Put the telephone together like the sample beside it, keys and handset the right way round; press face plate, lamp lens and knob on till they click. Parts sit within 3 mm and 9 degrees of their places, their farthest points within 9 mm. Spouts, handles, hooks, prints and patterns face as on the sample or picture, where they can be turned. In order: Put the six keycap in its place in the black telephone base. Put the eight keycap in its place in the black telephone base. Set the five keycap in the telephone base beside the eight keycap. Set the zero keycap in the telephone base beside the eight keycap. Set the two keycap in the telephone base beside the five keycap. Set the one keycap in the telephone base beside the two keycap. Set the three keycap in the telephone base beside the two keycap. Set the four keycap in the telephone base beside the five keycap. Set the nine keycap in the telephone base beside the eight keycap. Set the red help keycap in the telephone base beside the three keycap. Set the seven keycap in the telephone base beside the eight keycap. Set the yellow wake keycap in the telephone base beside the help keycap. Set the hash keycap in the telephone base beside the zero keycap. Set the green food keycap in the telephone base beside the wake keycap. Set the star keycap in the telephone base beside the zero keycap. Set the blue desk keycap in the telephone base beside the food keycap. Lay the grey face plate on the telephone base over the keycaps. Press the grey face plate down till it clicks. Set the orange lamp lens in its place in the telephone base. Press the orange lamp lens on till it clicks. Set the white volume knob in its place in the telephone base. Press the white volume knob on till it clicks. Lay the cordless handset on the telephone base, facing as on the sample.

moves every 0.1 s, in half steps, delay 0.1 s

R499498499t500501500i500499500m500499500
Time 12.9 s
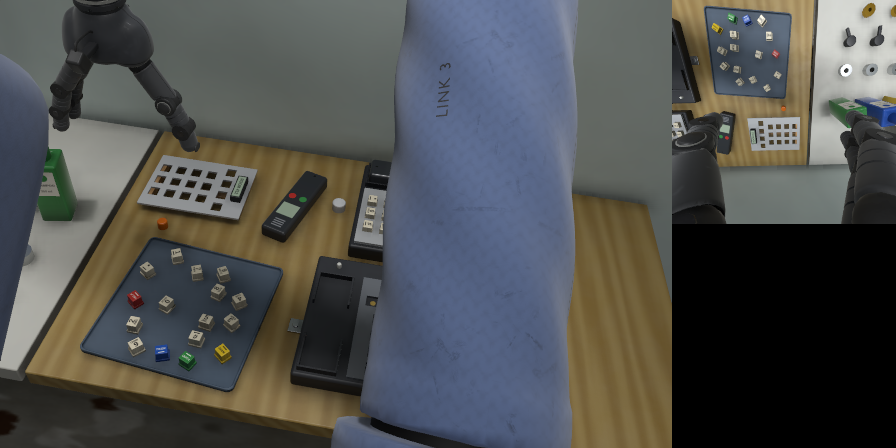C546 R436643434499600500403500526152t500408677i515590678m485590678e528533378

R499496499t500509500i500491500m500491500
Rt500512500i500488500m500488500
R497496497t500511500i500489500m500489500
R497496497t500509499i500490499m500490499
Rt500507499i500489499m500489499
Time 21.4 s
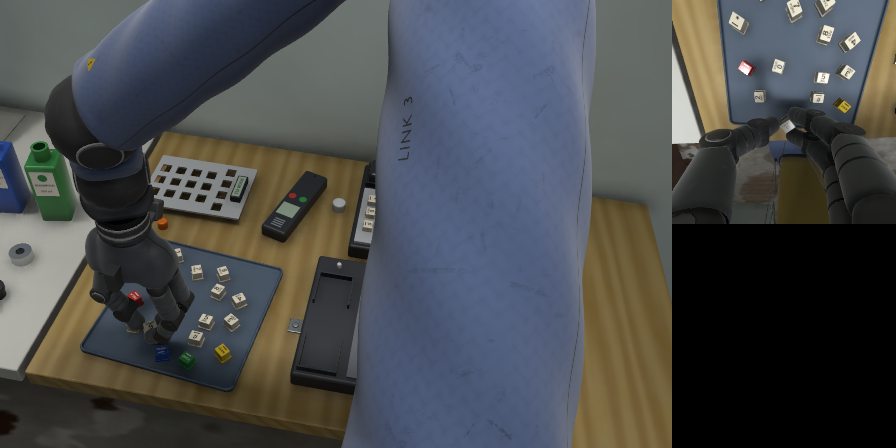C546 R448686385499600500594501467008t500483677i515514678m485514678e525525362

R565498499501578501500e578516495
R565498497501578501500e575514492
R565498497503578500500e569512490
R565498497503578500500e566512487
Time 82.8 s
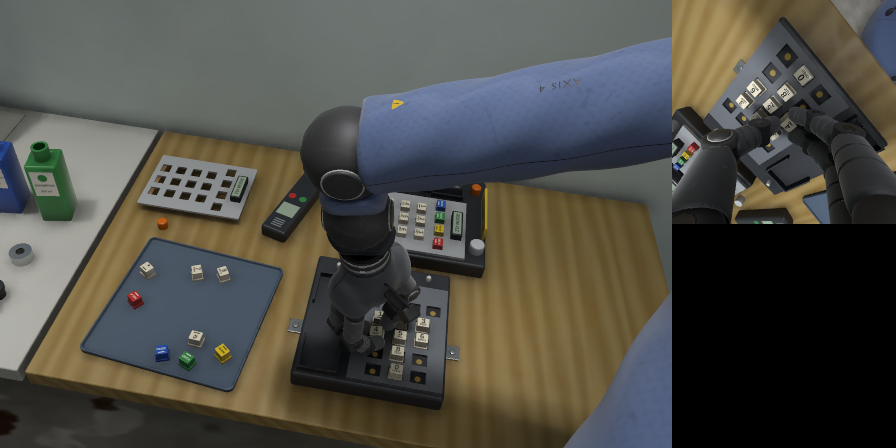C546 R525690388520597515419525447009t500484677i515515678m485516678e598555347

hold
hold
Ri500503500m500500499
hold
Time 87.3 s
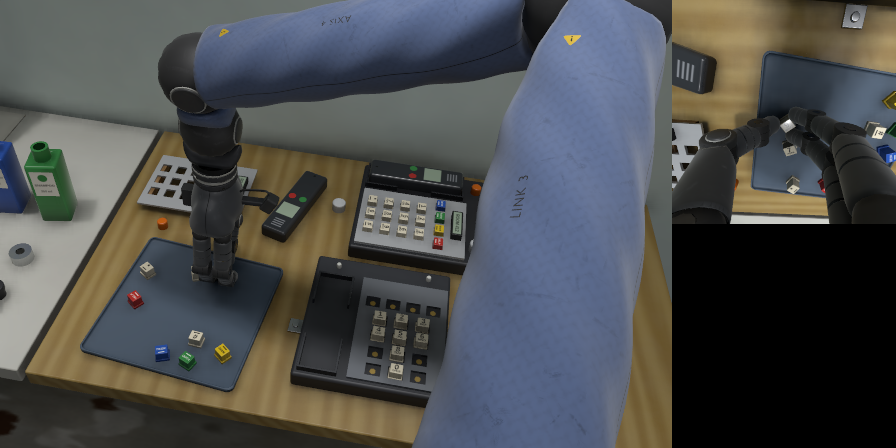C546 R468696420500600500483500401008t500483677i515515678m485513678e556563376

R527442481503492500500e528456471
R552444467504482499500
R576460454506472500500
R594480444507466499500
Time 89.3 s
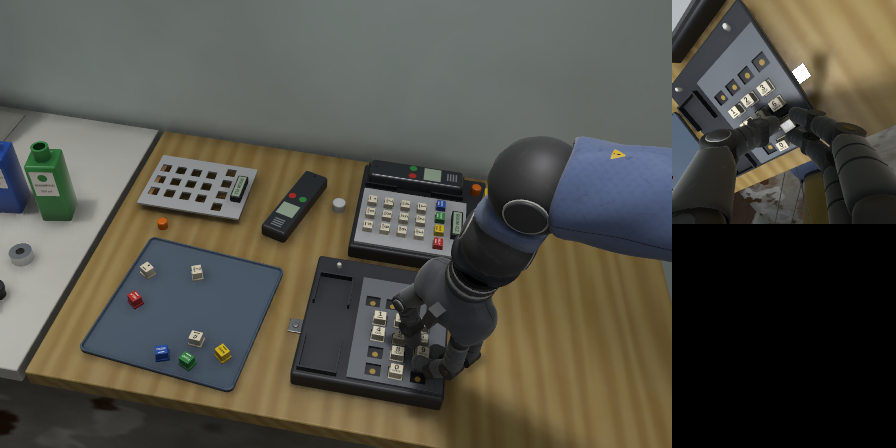C546 R540688379487598517563521425008t500484677i515515678m485513678e633566306

hold
R499504501497502500500
R497508503496502501500
R497508503
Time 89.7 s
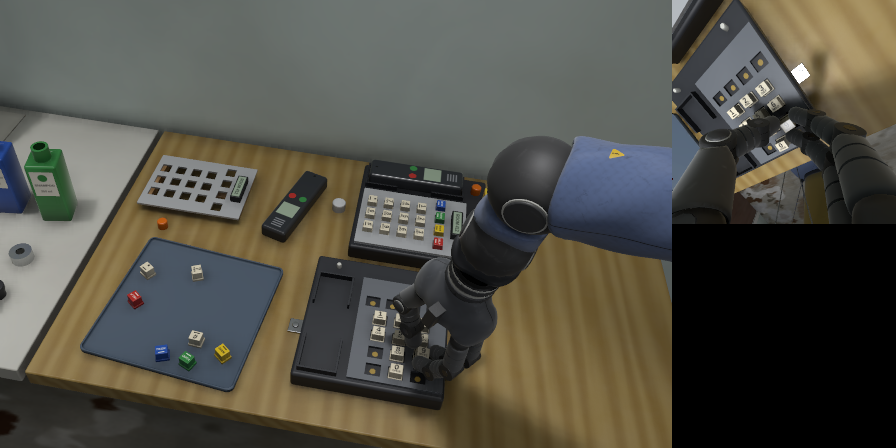C546 R540689379487598515562520424008t500484677i515515678m485513678e633566306

R497506500
R500502497500500500500
R500498494t500502499i500498499m500498499
Rt500501500i500499500m500499500
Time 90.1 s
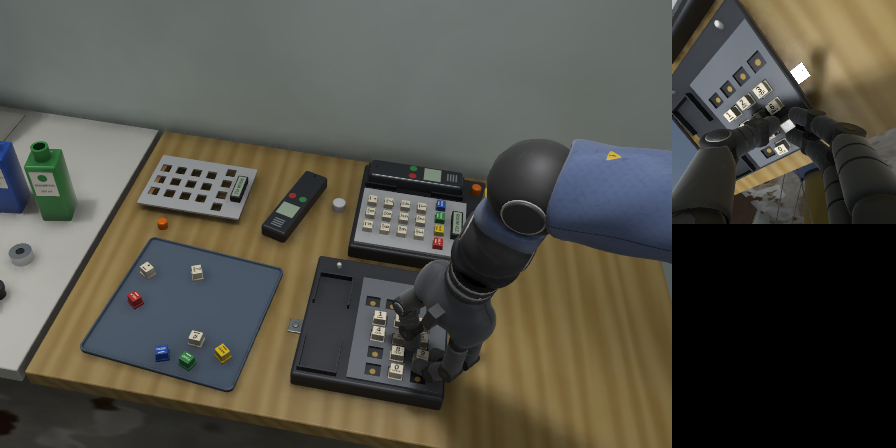C546 R540690379486598515562520424008t500484677i515515678m485513678e633568307

R499498499t500499500i500501500m500501500
Rt500498500i500503500m500503500
R499498499t500496500i500504500m500504500
Ri500504500m500504500
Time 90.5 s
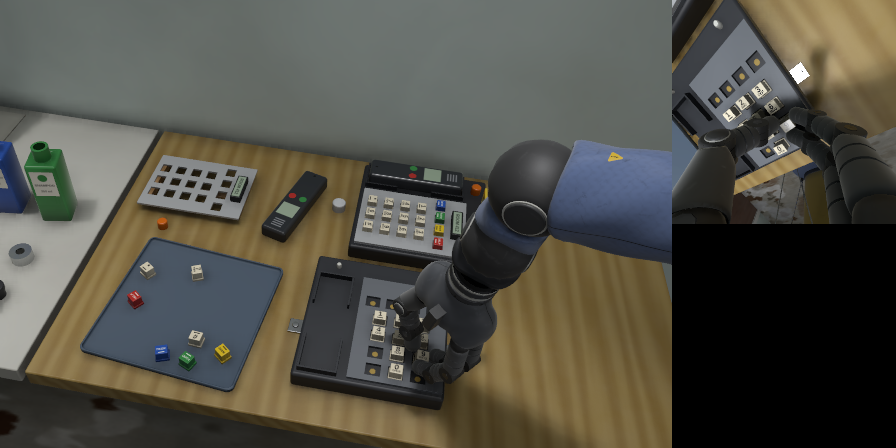C546 R540690379486598515562520424011t500482677i515516678m485515678e633568307

Rt500498500i500504500
hold
Ri500503501m500502500
hold
R499498496
R499494496i500503501
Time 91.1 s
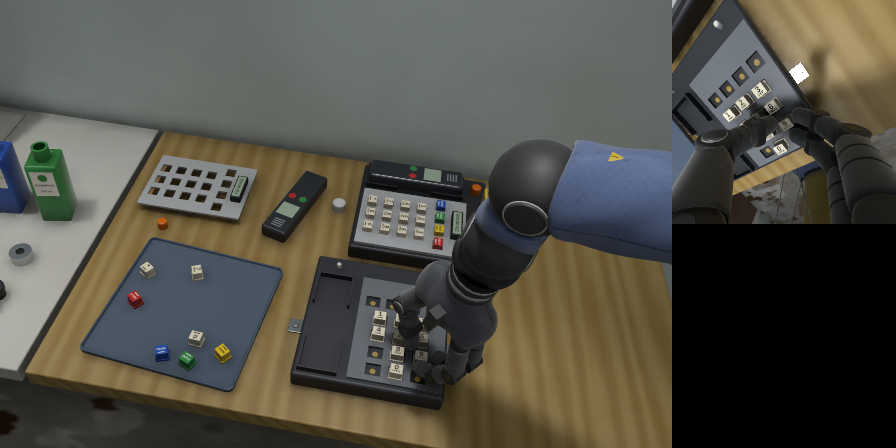C546 R540690379486598515562520424017t500479677i515519678m485518678e633568306

R499490499
R499482499i500501500m500501500
R496474499i500498500
R489476500
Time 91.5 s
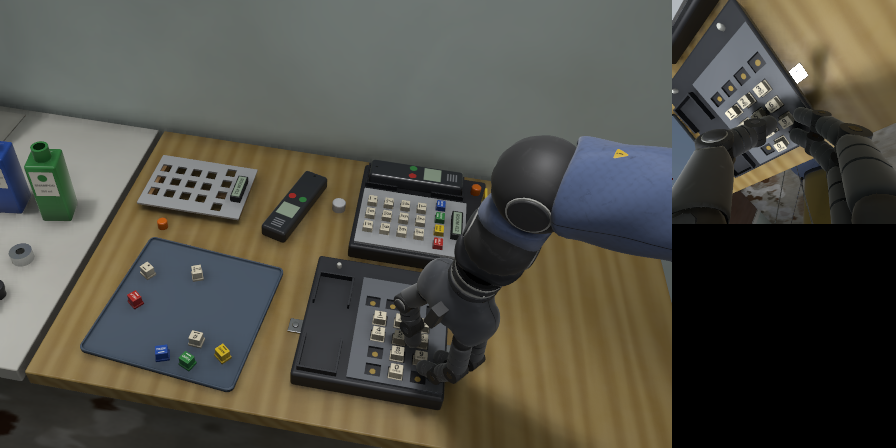C546 R541688379486598515562520424018t500479677i515521679m485519678e633567305

R477484503499502499500
R449490512497508497500e468478553
R418492520497512497500e443468587
R394494528496514496500e422468611
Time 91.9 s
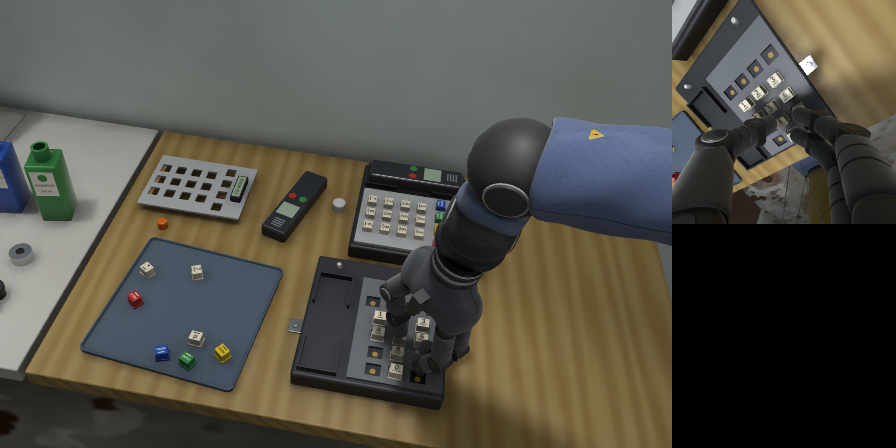C546 R533685380488598514559519422018t500479677i515519679m485519678e629563311

R384496529496516496500e410476617
R381496529494516497500e400478613
R384496529494516497500e398482604
R380498531494518497500e388488603
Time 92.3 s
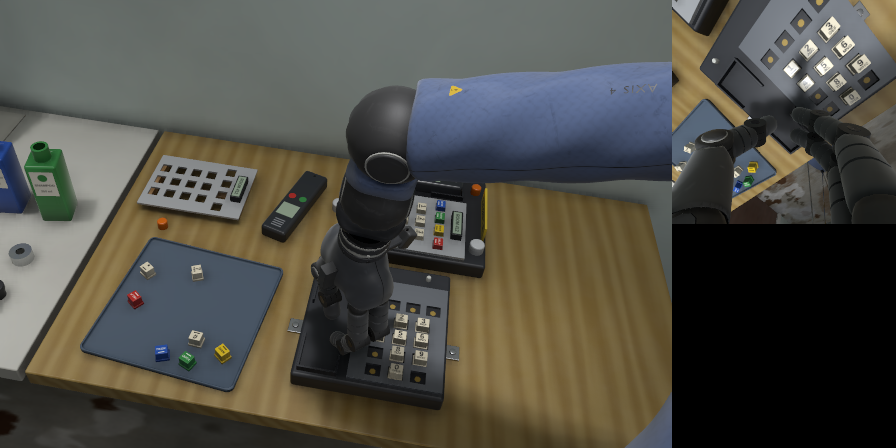C546 R509684387493599511550513414017t500479677i515519678m485519678e609556336

R377498531494518497500e388492594
R376498532496518499500e386496584
R377498531496518499500
R377498531494516497500
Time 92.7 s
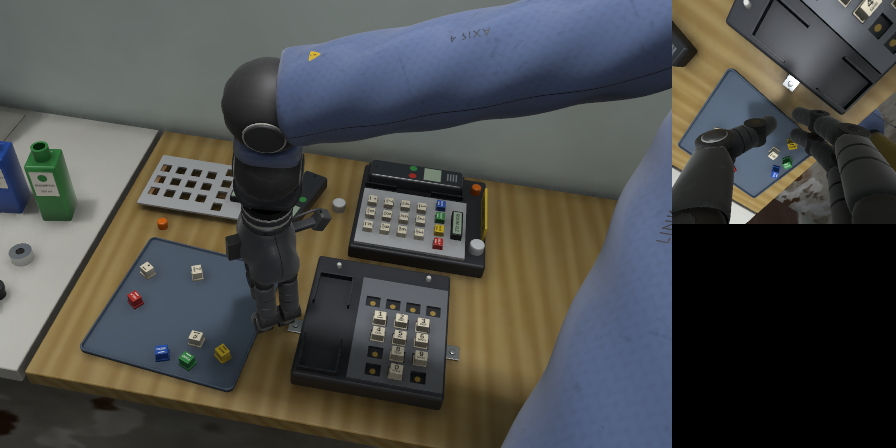C546 R482685394496600507538508408017t500479677i515519678m485519678e582553358

R377498531494516497500e382510563
R376498532496518499500e379508555
R376500532496518499500
R387510529496516499500
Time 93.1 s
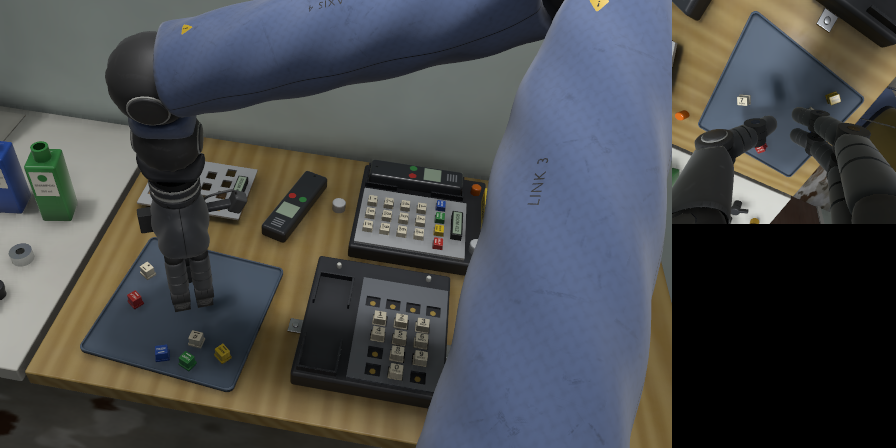C546 R455684401499600503526503403017t500479677i515519678m485519678e555554372

R403522525496514499500
R431524516499510499500
R462520507500506500500
R486510500
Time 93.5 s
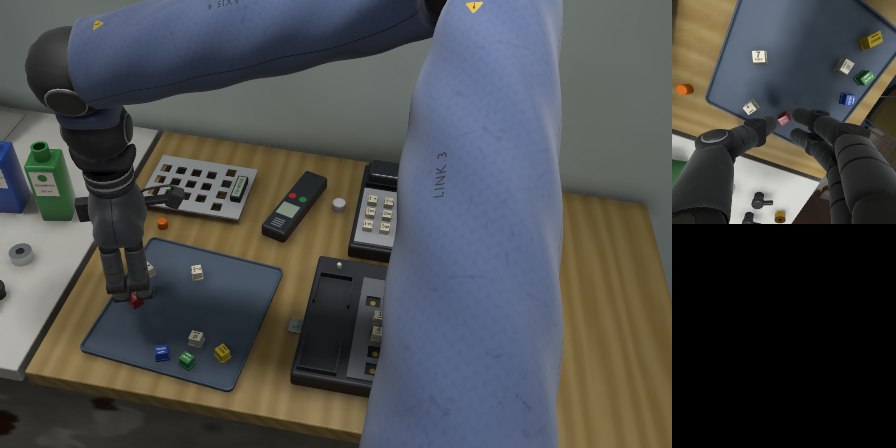C546 R437689406501600499516499401017t500479677i515519678m485519678e534560380

hold
R499498499
hold
hold
R499508501
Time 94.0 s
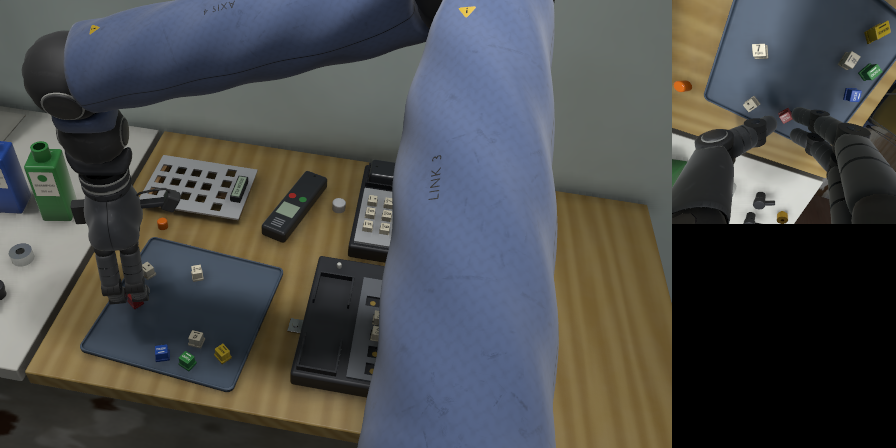C546 R436690406500600500516500401017t500479677i515519678m485519678e532561381

R499518504501502501500
R496524504
R497526503500502500500e493516507
R499524499
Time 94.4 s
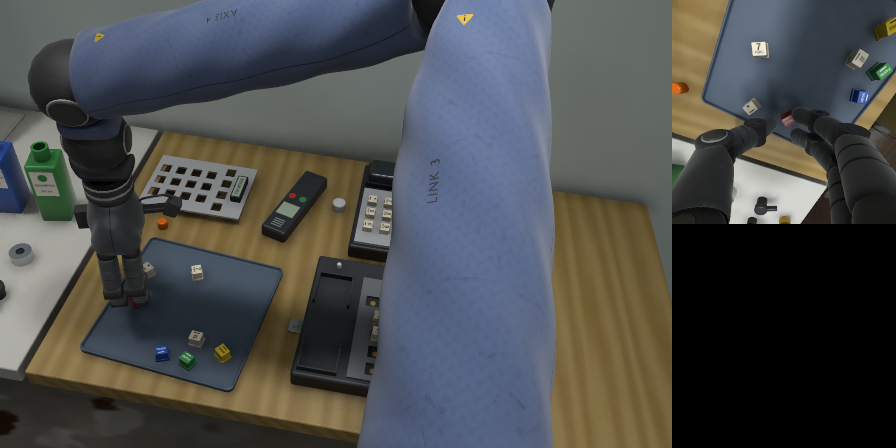C546 R436694407500600500515500401017t500479677i515519678m485519678e533564382

R497516497t500503500i500496500m500497500
R497506497t500506500i500494500m500494500
hold
Rt500506500i500494500m500494500
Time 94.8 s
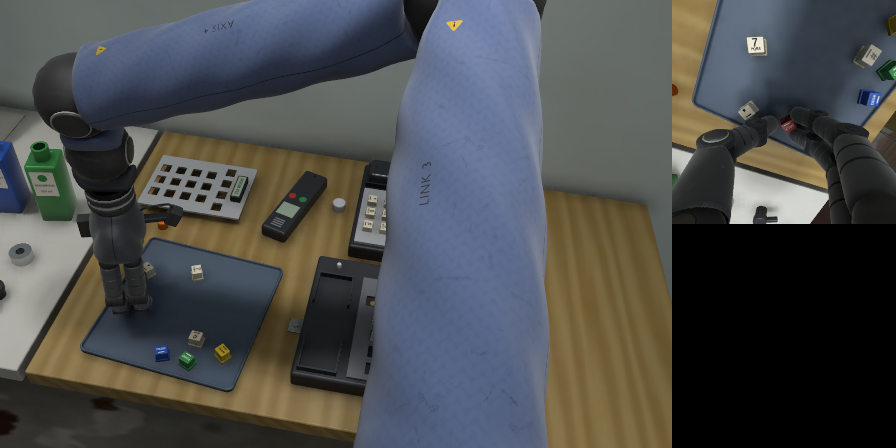C546 R436698407500600500514500401013t500482677i515517679m485517678e531566383

R499498499t500502499i500498499m500499499
Rt500504498i500497498m500497498
Ri500497498
R499492499m500497499
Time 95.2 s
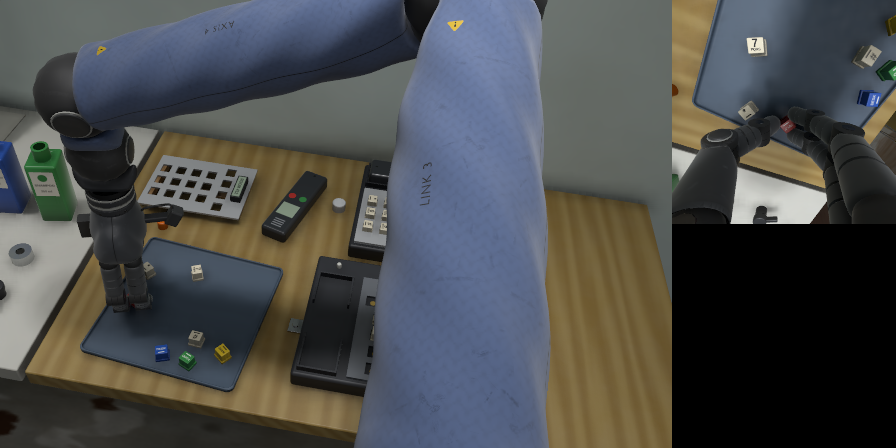C546 R436698407500600500515500401008t500484677i515514679m485515678e532566383

R499480499
R511460497501508499500
R527442496501520499500
R558444495503540500500
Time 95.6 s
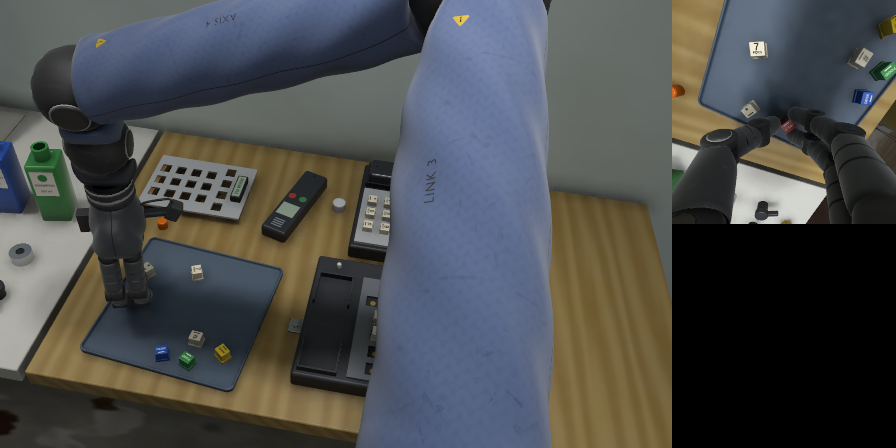C546 R437694407500600500512500401008t500484677i515514678m485515678e533563382

R589462492503558500500e593490474
R607482491503572500500e604502471
R616492491503580497500e606510469
R617498492503580497500e600514467
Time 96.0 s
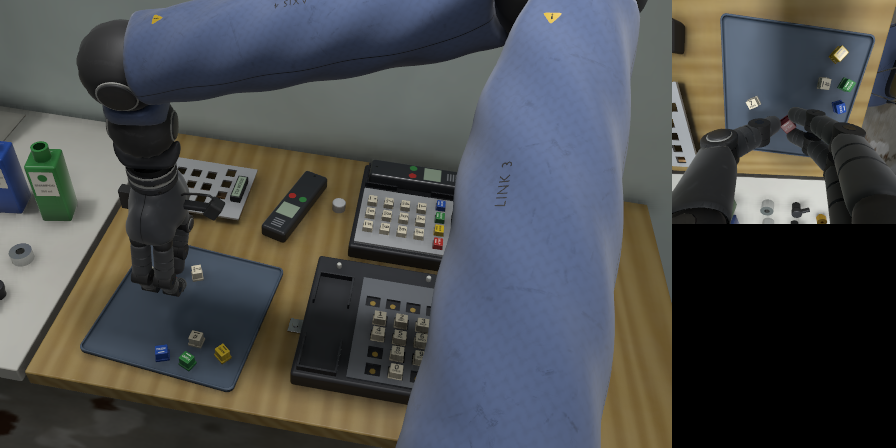C546 R455685406500600503472503404008t500484677i515514678m485515678e551560376

R617498489501580496500e585484457
R617498489501582496500e575472453
R616496491503582494500e579488454
R617498492501580496500e583508455
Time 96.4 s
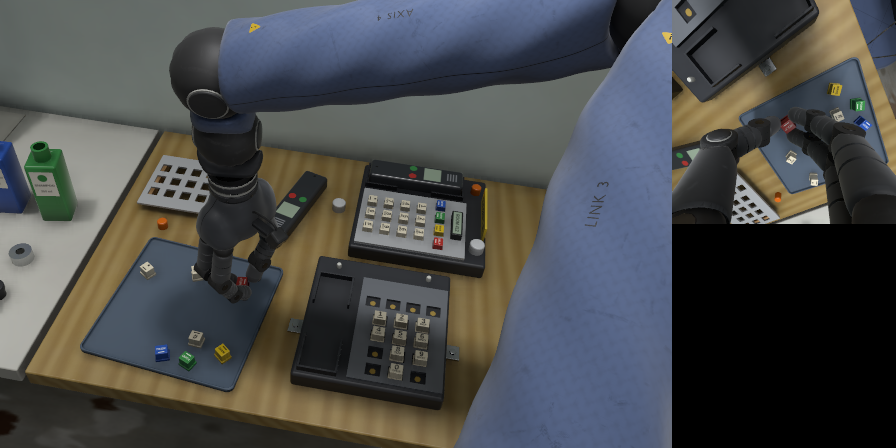C546 R481685404504600503422505437008t500484677i515514678m485515678e571557367

R620498492500580494500e569486450
R617496492500582494500e560476447
R616496491500582494500e562492449
R616498491499580493500e572512450
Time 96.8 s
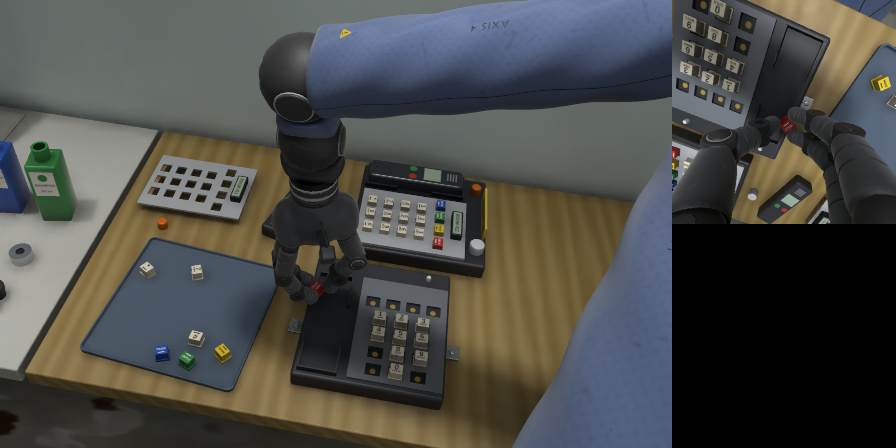C546 R507685402508600500401508494008t500484677i515514678m485515678e588555355

R619498493499580493500e573522449
R614498492497578494500e563508447
R609498492499574496500e546488447
R585502494499558496500e534492460
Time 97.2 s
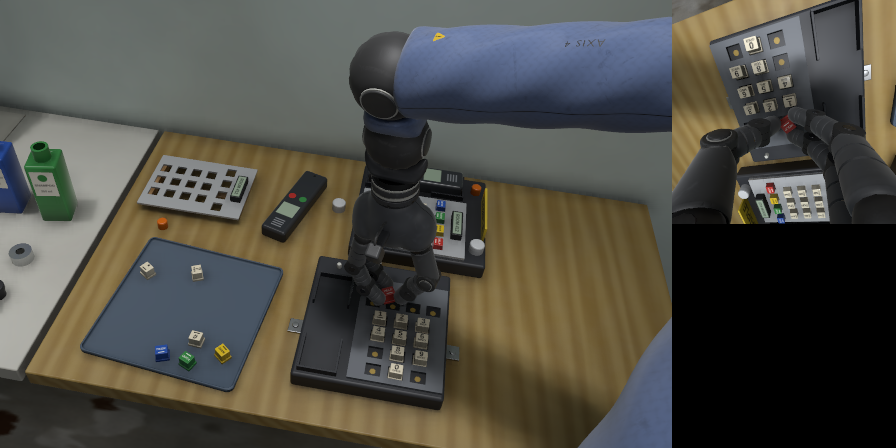C546 R534685400509599493415511551008t500484677i515514678m485515678e603557343

R555508495499540496500
R527512498500522497500
R508512500
R500508500
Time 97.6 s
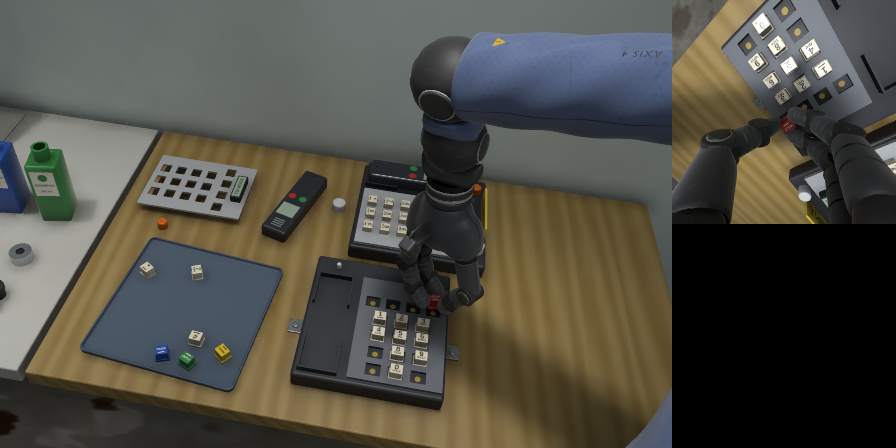C546 R547687400508599490436513576008t500484677i515514678m485515678e609557337

hold
R497496497
R497496497500500500500
hold
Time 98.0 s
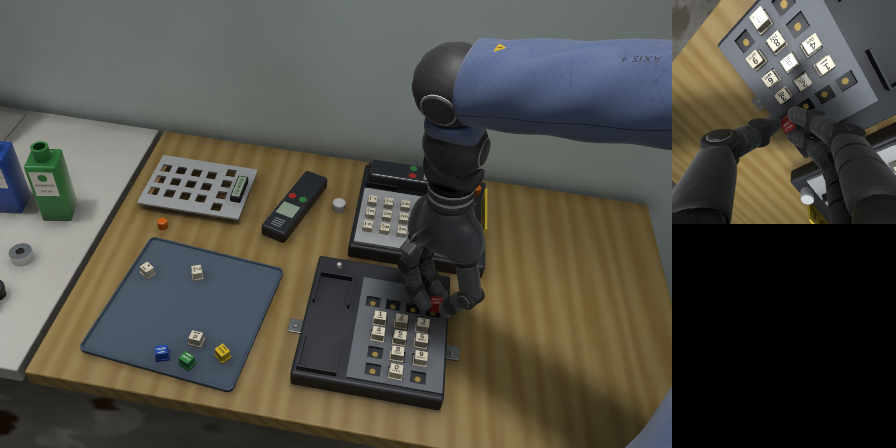C546 R548688399508599490436513576008t500484677i515514678m485515678e609558337

R497500497500504500500
R494502494501508499500
R494504494
R494504497
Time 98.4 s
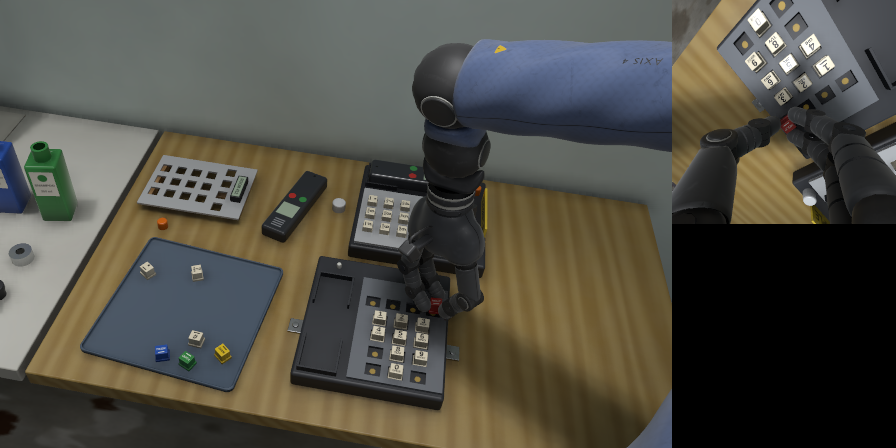C546 R548689399508599490439513578008t500484677i515514678m485515678e610558337

R496504501
Rt500503499i500498499m500498499
R496500501t500501500i500499500m500499500
Rt500499500i500501500m500501500
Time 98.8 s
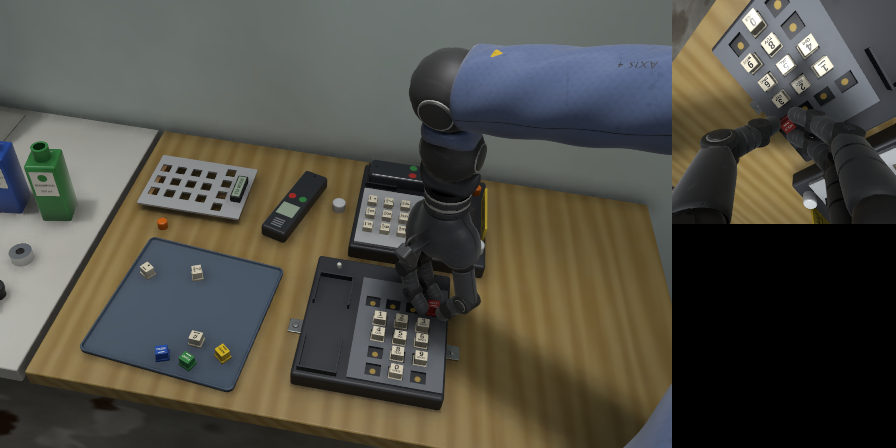C546 R547690399508599490439513578008t500484677i515514678m485515678e609559338

Rt500498500i500502500m500502500
Rt500497500i500504500m500504500
Rt500496500i500504500m500504500
Rt500497500
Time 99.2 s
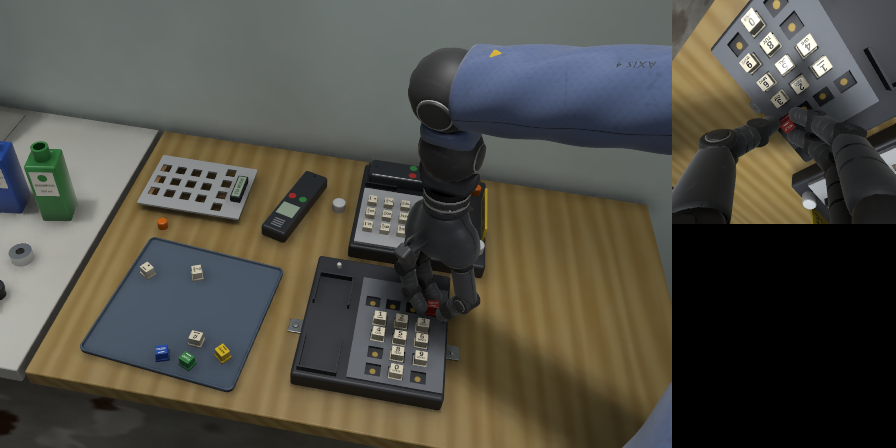C546 R547690399508599490439513578012t500482677i515516678m485517678e609559338

Ri500503500m500501500
Rm500501500
Ri500502500
R497496500
R497494500
R497490500
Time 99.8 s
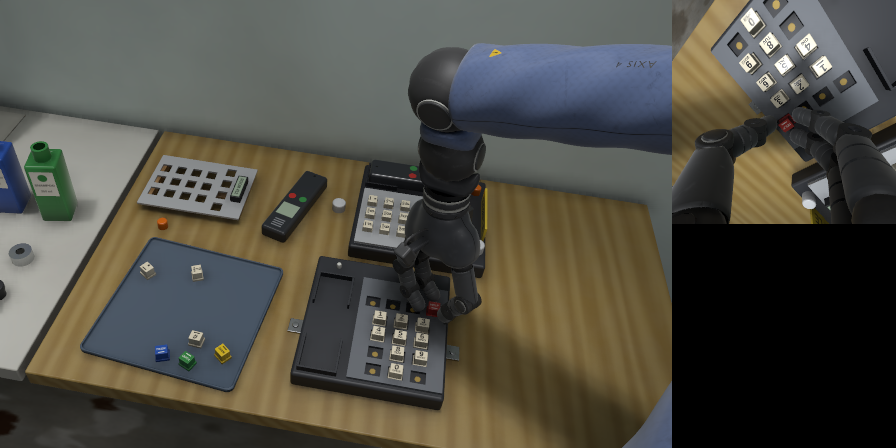C546 R547690400508599490439513578018t500479677i515520678m485519678e609559338

R496482499i500499500
R496476499
R492476500
R483482503e489490506
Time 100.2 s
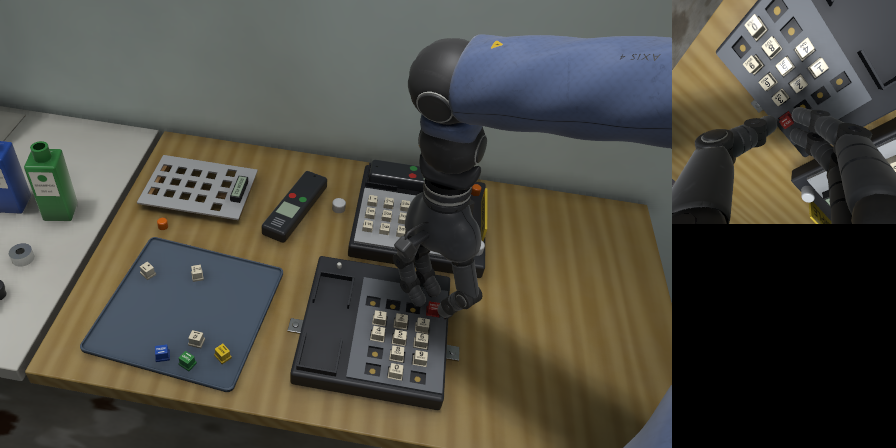C546 R546687400508599490439513578017t500479677i515519678m485519678e609558337

R458486509500498500500e475490523
R427488515501494501500e464496537
R400492519503494503500e447498551
R386496522503492503500e441502557
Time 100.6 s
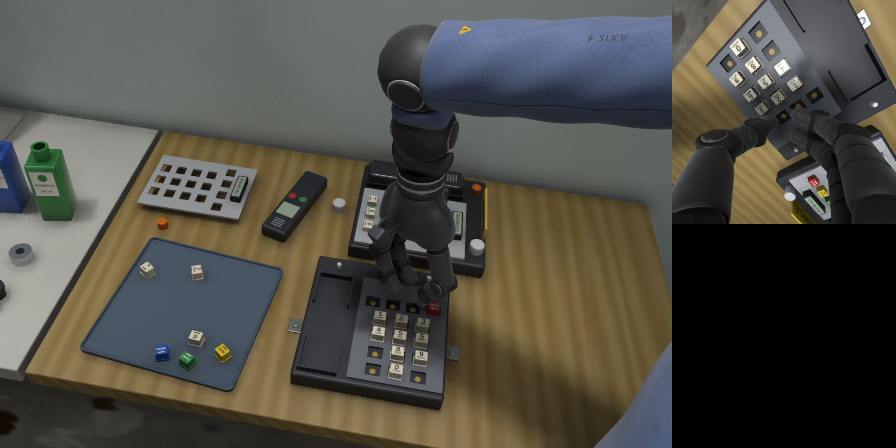C546 R535684402508599491437512577017t500479677i515519678m485519678e603555342

R379496524504492504500e434502559
R379498524504492504500
R379498524504492504500
R377498525504492504500e425510556
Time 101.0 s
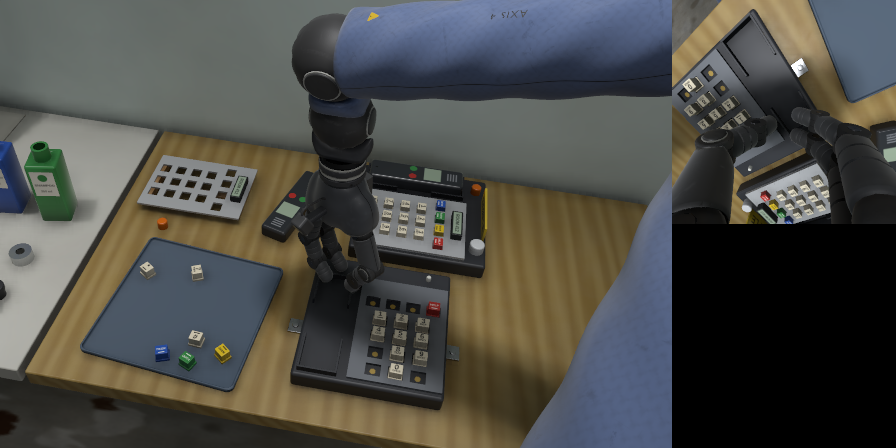C546 R509684408506600494432509573017t500479677i515519678m485519678e588555355

R380498525504492504500e423506550
R379498524506492506500e423510547
R379498524506492506500e421512546
R379500524504492504500e417514545
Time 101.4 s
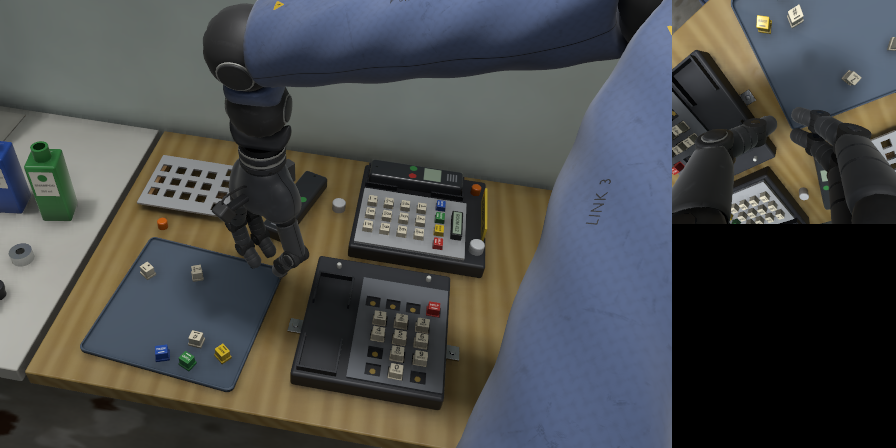C546 R483684414504600497428504569017t500479677i515519678m485519678e570556366

R391510522503492506500e424520540
R403524519503494506500e434528536
R434526513503496503500
R465520505
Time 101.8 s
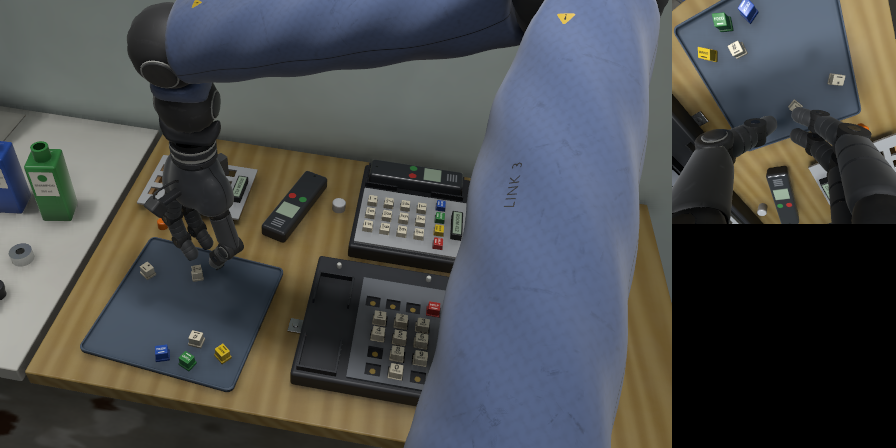C546 R460688418501600499424502566017t500479677i515519678m485519678e552559375

R487510502503498503500
hold
hold
hold
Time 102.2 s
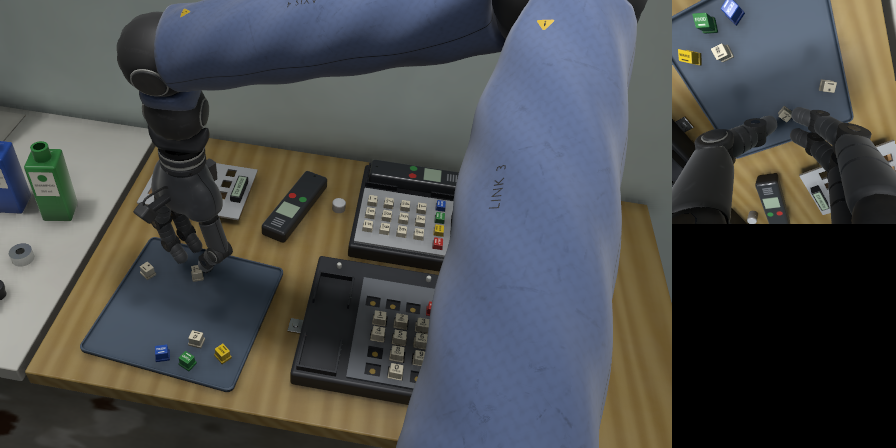C546 R458690419500600500424500565017t500479677i515519678m485519678e549561377

R499508496500502500500
R501520493
R501528496
R500526500
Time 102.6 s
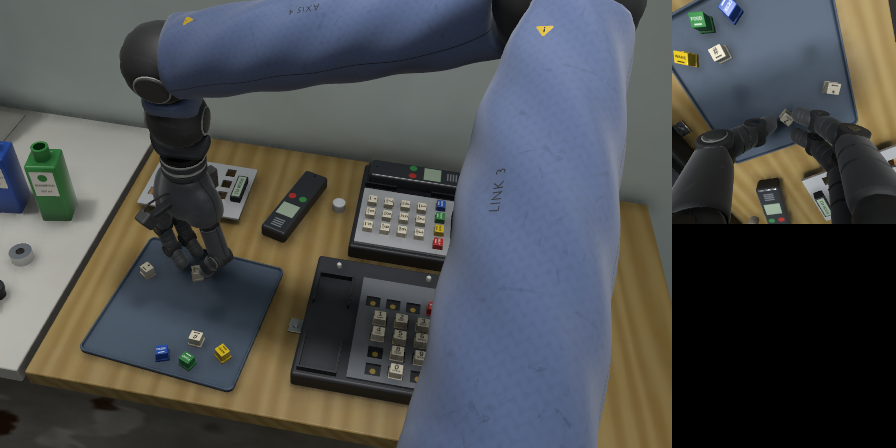C546 R458693418500600500424500565017t500479677i515519678m485519678e549563378

R499520499
R497512497t500505500i500496500m500496500
Rt500506500i500495500m500495500
R499500499m500495500
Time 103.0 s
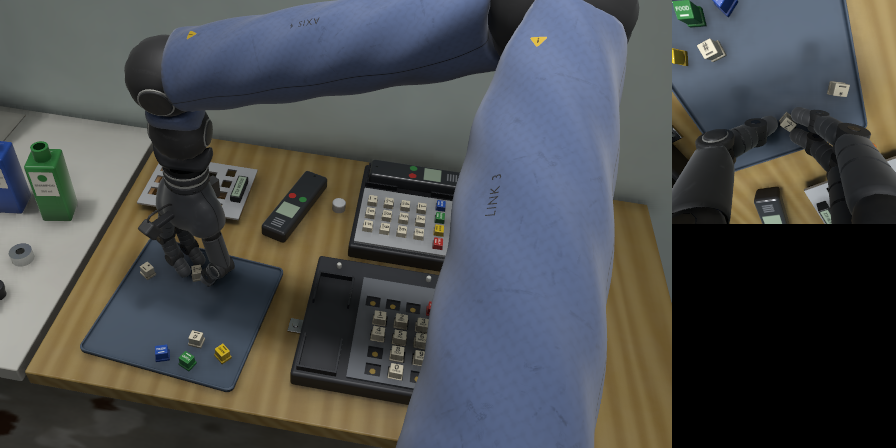C546 R458698418500600500424500565014t500481677i515518678m485518678e549567379

Rt500506500i500495500m500495500
Rt500502500i500499500m500499500
R497498500t500504498i500498499m500497499
R497498500
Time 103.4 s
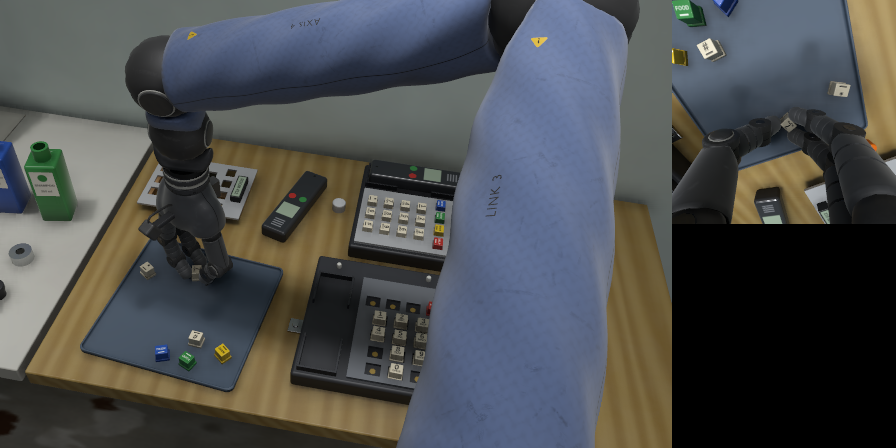C546 R458698418500600500424500565008t500485678i515515679m485516679e549567379

R499492499
R500480497
R507460493500496497500e503470489
R520444486499488496500e511456480
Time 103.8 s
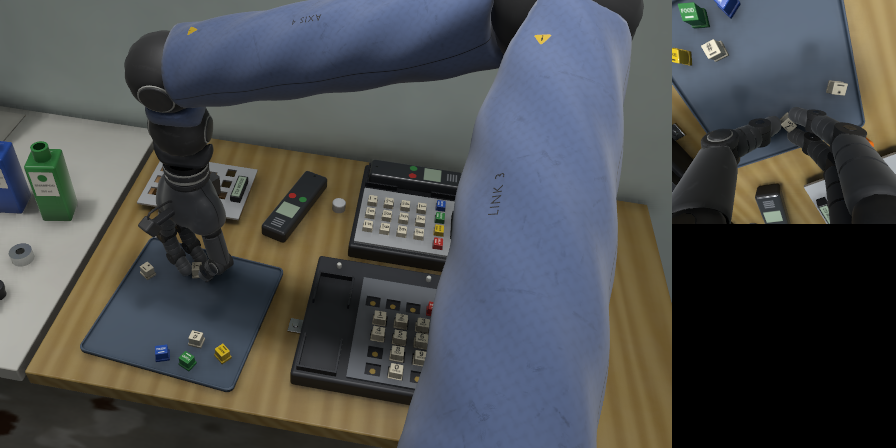C546 R459694418500600500424500564008t500485677i515515678m485515679e550564378

R545446471497474494500e528452471
R569458458494462494500e542454466
R584476451494454492500e549458464
R594492447496450490500e551464463
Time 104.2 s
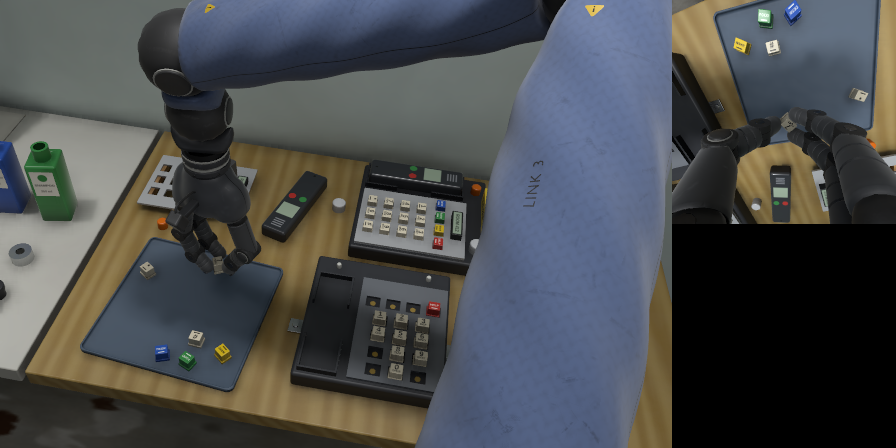C546 R473685410505600498410505542008t500485677i515515678m485515679e559553370

R596498443496446490500e549468461
R596498443497446489500e549468459
R597498441498446487500e551470457
R597496441498446487500e552474456
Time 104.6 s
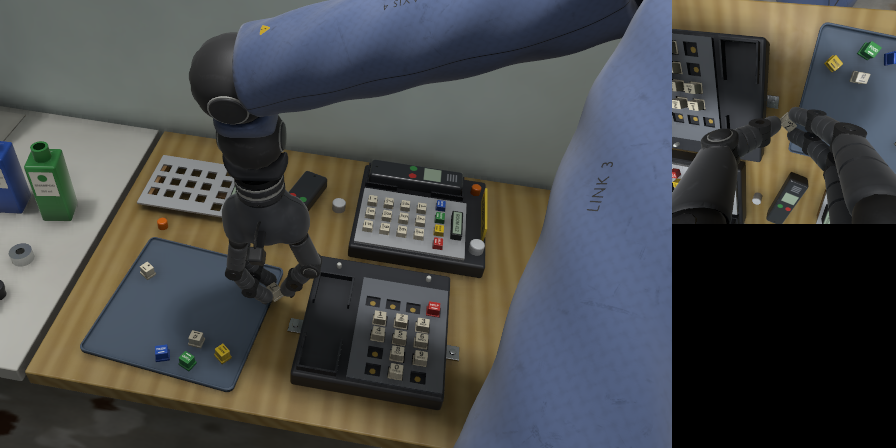C546 R492685400512599500401511508008t500485677i515515678m485515679e567547363

R596496443498448487500e558476453
R596498443500448489500e560480447
R589498447503450489500e562484446
R576498451503456491500e556490449
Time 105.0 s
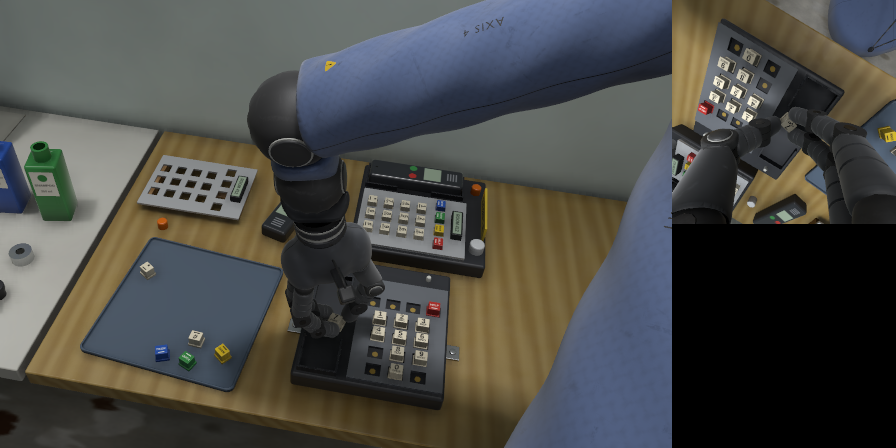C546 R514685388518598507407519469008t500485677i515515678m485515679e580541352

R553504466501470493500
R528510480501484496500
R511512491500492497500
R500508497
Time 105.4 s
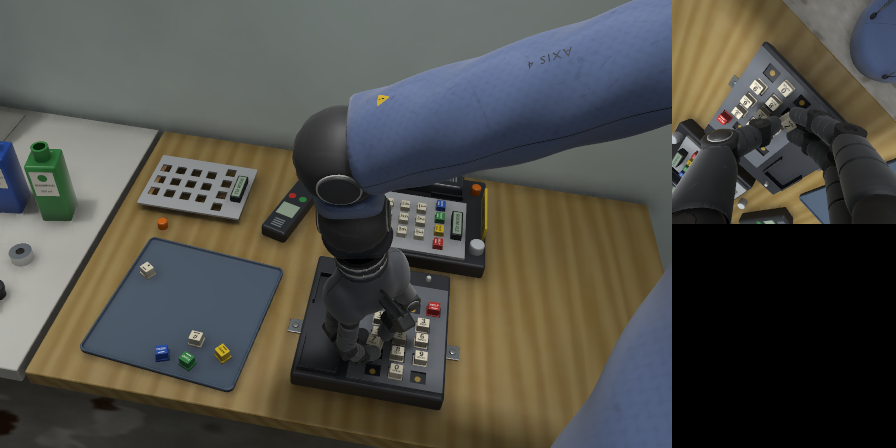C546 R524687381520597513416523452007t500485676i515516678m485514678e590540344

R497504500
Rt500502499i500496498
hold
hold
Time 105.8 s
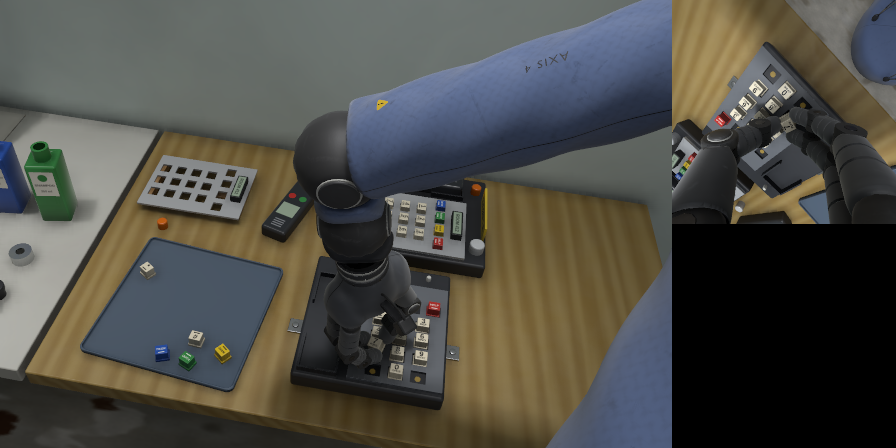C546 R524688381520597512416524451007t500485676i515516678m485514678e590541344

R497498497501492499500
R497500497504482499500
R497500497506478497500
R499500496506478497500
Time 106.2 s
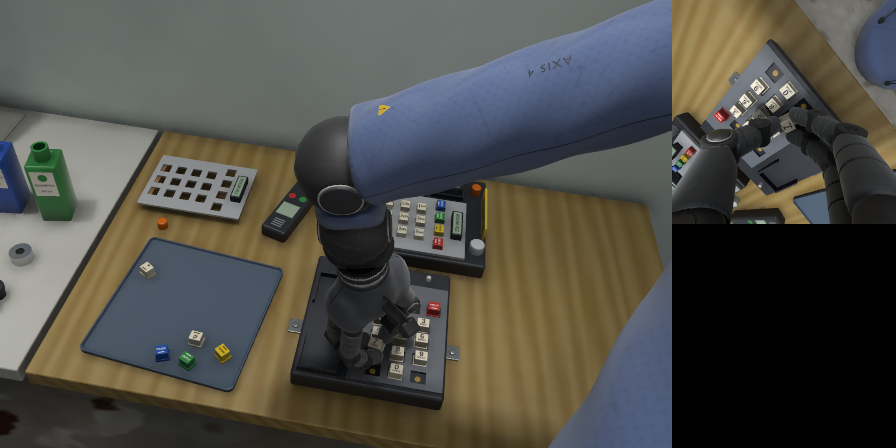C546 R524688381520597516421525445007t500485676i515515678m485513678e591541344

R497500494506478497500
R497500497507478499500e515504490
R497500497507478499500
R497500497504480499500e531528491
